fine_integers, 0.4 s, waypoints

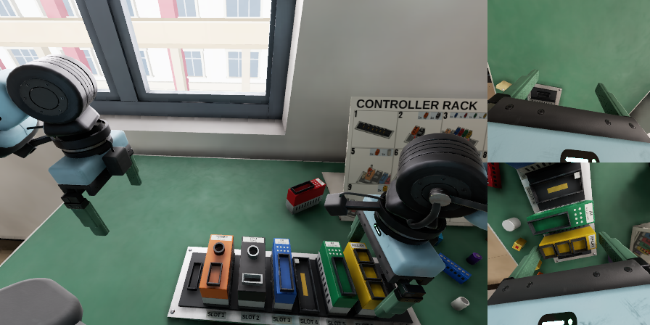R 465 -80 82, 0 0 -100, 93 36 0, 110. L 366 359 143, 1 -1 -100, 93 36 0, 110. Base. Camera 220 37 435, 73 34 -60, 42 -91 0
46486,-7969,8172,17742,25913,13,11000,36556,35903,14305,17742,25799,-27,10954,0,0,0

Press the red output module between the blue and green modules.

48379,-8870,12605,17738,25920,10,11000,36540,35909,14291,17742,25800,-28,10954,-5,-5,0
